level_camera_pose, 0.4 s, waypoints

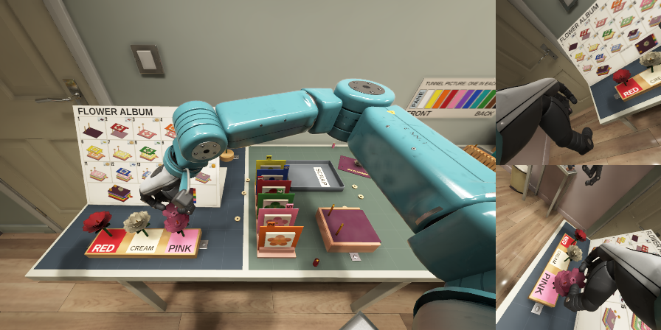R -165 331 235, 5 100 -1, -98 5 21, 18, tips 17 23 106, 17 69 108, 6 44 68. L -466 256 108, 0 100 0, 26 0 -97, 38, tips 15 -11 114, 15 -83 115, 6 -43 74. Base. Head -28 40. Camera 459, 0 64 77, 100 0 0
R459583309505600499402505521018t500500500i500500500m500500500 L384564277500600500526500403038t500500500i500500500m500500500 B500500500 E500500

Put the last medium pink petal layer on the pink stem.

R459585309503600497402503521017t500500499i500498499 Lm500500499
